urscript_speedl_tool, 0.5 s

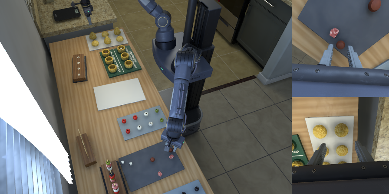R -431 1018 1562, 0 100 0, -35 0 94, 67. L 130 1140 575, 0 100 0, -87 0 49, 33. Base. Camera 1191, 0 78 63, 100 0 0

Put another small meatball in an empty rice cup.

speedl(in_tool([0.000, 0.000, 0.000, 0.00, 0.00, 0.00]), a=5) # right
rq_move(100) # right
speedl(in_tool([0.000, 0.001, 0.002, 0.00, 0.00, 0.00]), a=5) # left
rq_move(179) # left
set_base([0.000, 0.000, 0.000])
